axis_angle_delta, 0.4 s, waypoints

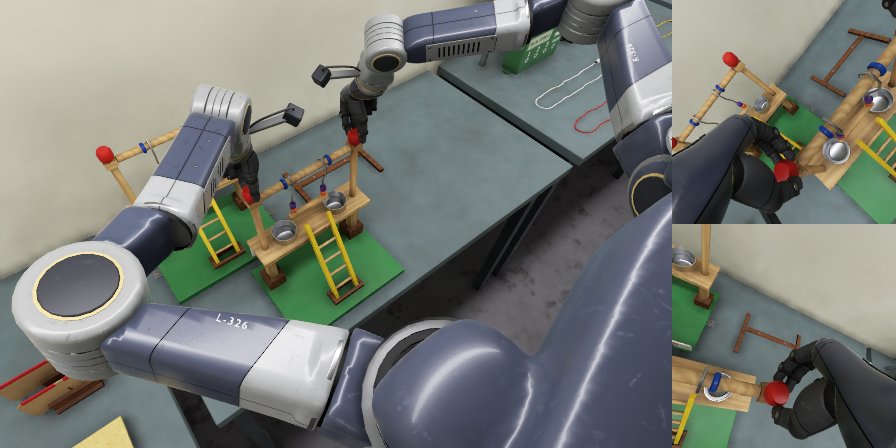R 584 -103 366, -23 7 -97, 93 -27 -24, 21, tips 10 29 124, 25 67 125, 6 62 125, -10 43 56, -22 41 51. L 577 149 367, -23 6 -97, -93 27 23, 20, tips 19 -30 124, 24 -63 125, 5 -68 125, -10 -43 56, -22 -42 51. Base. Camera 75 316 951, 48 -34 -81, -59 -81 -1

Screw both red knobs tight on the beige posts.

right position: 0.0 0.0 0.0; rotation: -0.25 0.94 -0.24 0.3; gripper: 3.2; thumb: 0.1 -0.7 0.0; index: 0.0 0.6 0.0; middle: 0.0 0.8 0.0; ring: 0.0 -0.1 0.2; little: 0.0 -0.1 0.2
left position: 0.0 0.0 -0.1; rotation: 0.02 1.00 -0.02 0.1; gripper: 2.9; thumb: 0.0 0.4 0.0; index: 0.0 -0.5 0.0; middle: 0.0 -0.5 0.0; ring: -0.1 0.1 0.0; little: 0.0 0.0 0.0
base: 0.0 0.0 0.0
